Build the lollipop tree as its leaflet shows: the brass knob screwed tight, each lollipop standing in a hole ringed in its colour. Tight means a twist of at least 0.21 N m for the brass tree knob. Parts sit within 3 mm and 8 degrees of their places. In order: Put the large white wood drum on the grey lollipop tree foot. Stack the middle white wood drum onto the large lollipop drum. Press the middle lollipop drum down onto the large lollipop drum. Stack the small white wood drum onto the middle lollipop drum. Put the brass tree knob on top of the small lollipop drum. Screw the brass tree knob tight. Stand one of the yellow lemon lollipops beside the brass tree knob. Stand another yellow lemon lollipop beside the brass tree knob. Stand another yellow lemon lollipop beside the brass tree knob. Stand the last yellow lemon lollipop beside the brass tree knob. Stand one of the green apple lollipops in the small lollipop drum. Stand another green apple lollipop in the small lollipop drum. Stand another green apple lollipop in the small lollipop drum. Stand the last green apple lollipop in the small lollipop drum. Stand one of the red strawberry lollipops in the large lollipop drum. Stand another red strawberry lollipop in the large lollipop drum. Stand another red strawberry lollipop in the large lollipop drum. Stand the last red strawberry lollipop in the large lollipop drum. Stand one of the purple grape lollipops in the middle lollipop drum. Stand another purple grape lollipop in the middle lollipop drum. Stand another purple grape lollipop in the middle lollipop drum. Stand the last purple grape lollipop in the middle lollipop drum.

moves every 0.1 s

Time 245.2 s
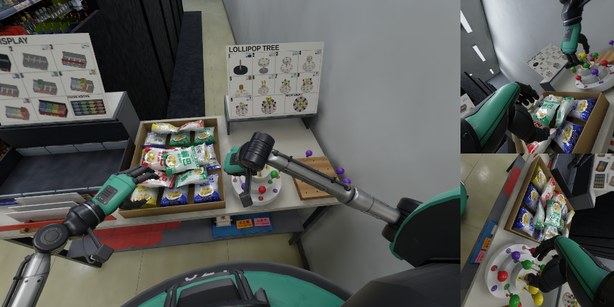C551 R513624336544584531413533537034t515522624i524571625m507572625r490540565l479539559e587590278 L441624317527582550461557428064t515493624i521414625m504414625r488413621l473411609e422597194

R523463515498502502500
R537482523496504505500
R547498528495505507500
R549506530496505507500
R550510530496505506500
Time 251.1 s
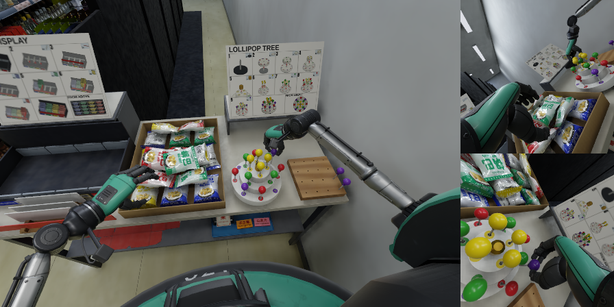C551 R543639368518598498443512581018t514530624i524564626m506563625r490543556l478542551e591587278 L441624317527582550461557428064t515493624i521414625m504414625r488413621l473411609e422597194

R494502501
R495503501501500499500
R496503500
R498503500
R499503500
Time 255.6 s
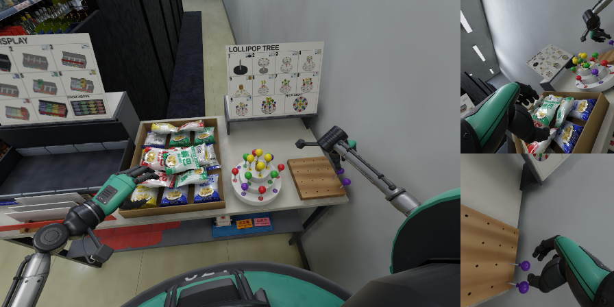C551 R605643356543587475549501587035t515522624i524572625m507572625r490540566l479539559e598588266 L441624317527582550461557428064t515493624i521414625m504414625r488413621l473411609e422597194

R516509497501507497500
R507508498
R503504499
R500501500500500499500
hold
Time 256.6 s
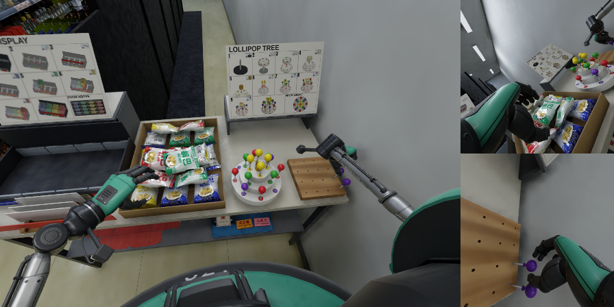C551 R608652356544586473553499585035t515522624i524572625m507572625r490540566l479539559e595589267 L441624317527582550461557428064t515493624i521414625m504414625r488413621l473411609e422597194

R500507500t500508500i500492500m500492500
R500504500t500511500i500489500m500489500
Rt500508500i500492500m500493500
Rt500503499i499499499m500499499r500500499
Rt501509497i499499499m500498498r500500497l500500498
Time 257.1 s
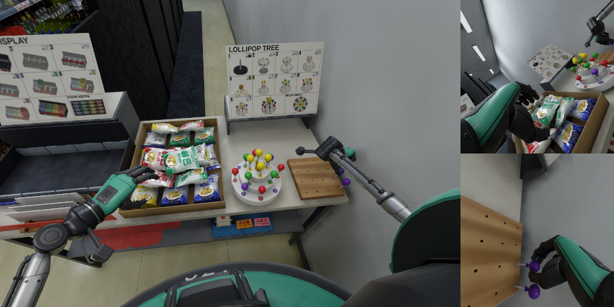C551 R608653356544586473553499585021t515528624i524564625m507565625r490540566l479539559e595590267 L441624317527582550461557428064t515493624i521414625m504414625r488413621l473411609e422597194

Rt502514495i499496498m499495497
R500498500t502512497r500500497l501500497
R500488500t501512497i499493498m500493498r500500497
R500475500t501511497m500493498l501501498
R499462500r500500497l500500498
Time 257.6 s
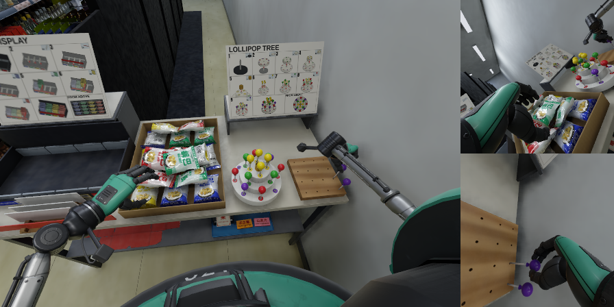C551 R608646356544586474553499585019t515530624i524563625m506564625r490540561l479540555e596589267 L441624317527582550461557428064t515493624i521414625m504414625r488413621l473411609e422597194

R498453501t501512497i499494499l500500498e514488501
R487452504e508490507
R474457508499499500500r500501497l500501498
R460472511499497500500
R451485514499496500500
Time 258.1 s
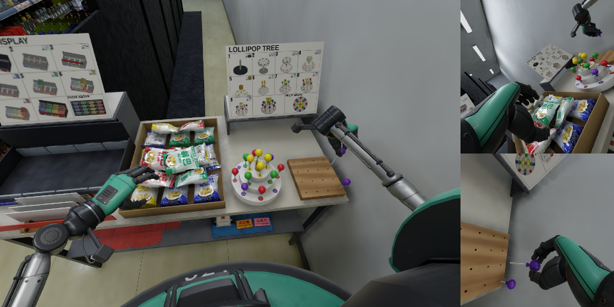C551 R595627359545586475550499587019t515530624i524563625m506564625r490541558l478541553e597586271 L441624317527582550461557428064t515493624i521414625m504414625r488413621l473411609e422597194

R446493515500495500500r500501498l500501498
R445495516500495500500
R445496515500496500500
R446495515500496500500r499502499
R446495515500496501500
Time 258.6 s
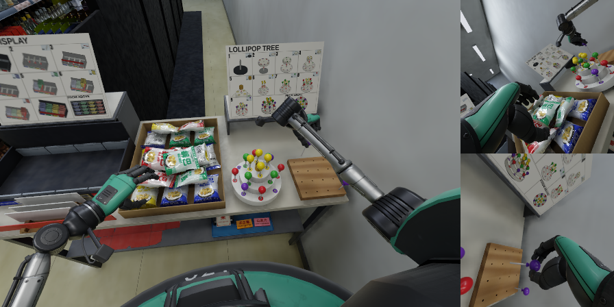C551 R567624368547586478543500590019t515530624i524563625m506564625r490543556l478542551e581590283 L441624317527582550461557428064t515493624i521414625m504414625r488413621l473411609e422597194

R446496515500495501500
R445496513500495500500e466497520
R445495509500494500500e467496518
R445495504501495500500e466496514
R444495499501496501500
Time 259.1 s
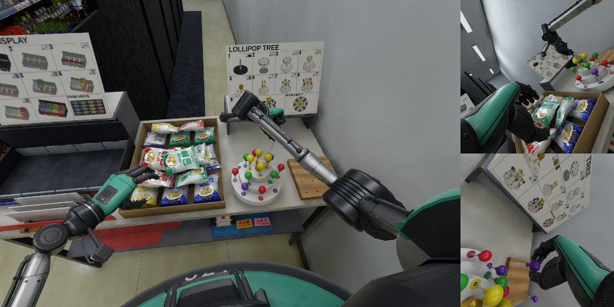C551 R538622373548586482535500594019t515530624i524563625m506564625r490543556l478542551e563589292 L441624317527582550461557428064t515493624i521414625m504414625r488413621l473411609e422597194

R444495493500497501500
R446497488500497500500
R448504485500496500500
R453514485500496500500
R469529489
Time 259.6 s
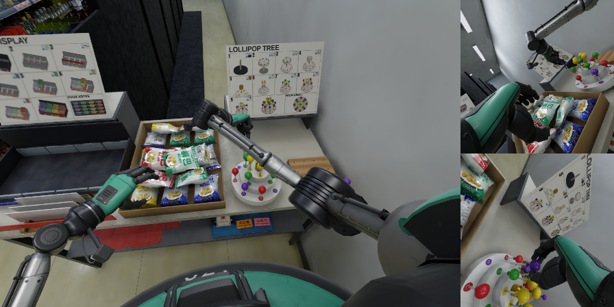C551 R511625367550586485529500596019t515530624i524563625m506564625r490543556l478542551e545588293 L441624317527582550461557428064t515493624i521414625m504414625r488413621l473411609e422597194

R485540495
R496537498
R500527499
R500514500
R500505500t500512496
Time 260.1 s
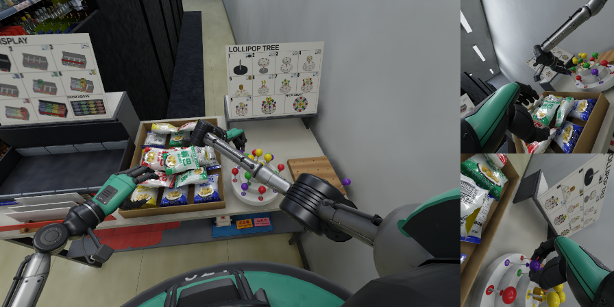C551 R509639366549586485529500596019t515530624i524563625m506564625r490543556l478542551e540589291 L441624317527582550461557428064t515493624i521414625m504414625r488413621l473411609e422597194

hold
hold
hold
hold
R501500500
hold
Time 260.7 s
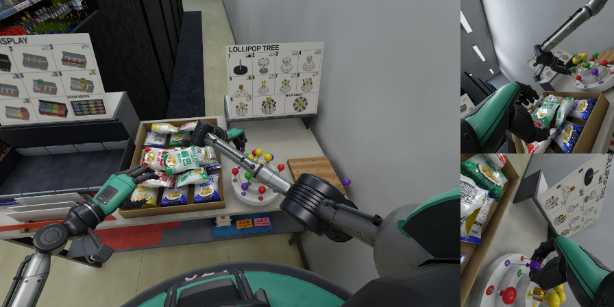C551 R509639366549586485529500596019t514530624i523563625m506564625r490543556l478542551e540589291 L441624317527582550461557428064t515493624i521414625m504414625r488413621l473411609e422597194

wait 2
R500501500
R500503500501500499500
R500505500501500498500
R500506499501500497500
R500505500
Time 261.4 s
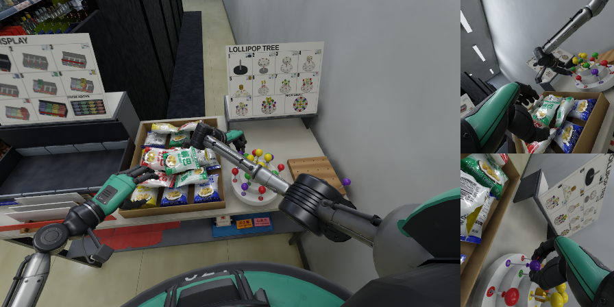C551 R509641366551585486529498596019t514530624i523563625m506564625r490543556l478542551e539589290 L441624317527582550461557428064t515493624i521414625m504414625r488413621l473411609e422597194

R499504500
R499502500
R500502500
R500503500
R500503499
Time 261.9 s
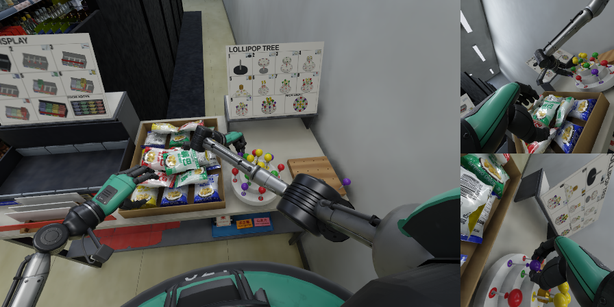C551 R509643366552584486529498596019t514530624i523563625m506564625r490543556l478542551e538589290 L441624317527582550461557428064t515493624i521414625m504414625r488413621l473411609e422597194

R500503500
R500505500
R500505500
R500505500
R500506500
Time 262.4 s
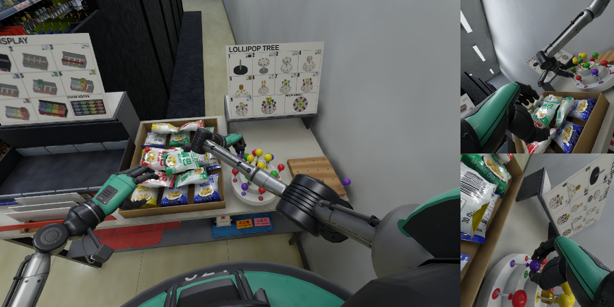C551 R509646366552584486529498596019t514530624i523563625m506564625r490543556l478542551e537589290 L441624317527582550461557428064t515493624i521414625m504414625r488413621l473411609e422597194

R500505500t500507499i500497499m500497499
R501504500t500501500i500499500m500499500
Rt500499500i500501500m500501500
Rt500499500i500502500m500502500
Rt500499500i500503500m500502500
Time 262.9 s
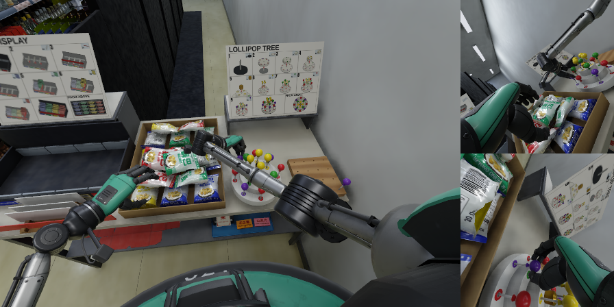C551 R509648366552584486529498596022t514528624i524564625m506565625r490543556l478542551e537589290 L441624317527582550461557428064t515493624i521414625m504414625r488413621l473411609e422597194

Rt500498500i500503500m500503500
Rt500496500i500504500m500504500
Ri500504500r500499502l500499501
Rt501498500r500498506l501498506
Rt501499500i500502500m500501500r500499504l500499504
